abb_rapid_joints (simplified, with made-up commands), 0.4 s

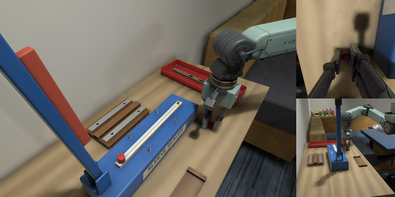R joints 69 106 -82 131 -72 85 -38, 579 -3 20, 0 0 -100, 98 18 0, 16. Torso joints 540. Base. Camera 394 417 461, 58 -51 -63, -67 -74 -2
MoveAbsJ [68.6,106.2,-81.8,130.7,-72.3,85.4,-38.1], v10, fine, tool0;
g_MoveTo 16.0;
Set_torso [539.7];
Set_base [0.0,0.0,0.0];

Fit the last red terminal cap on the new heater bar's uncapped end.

MoveAbsJ [68.7,106.6,-80.7,130.4,-71.2,86.0,-38.4], v20, fine, tool0;
g_MoveTo 7.7;
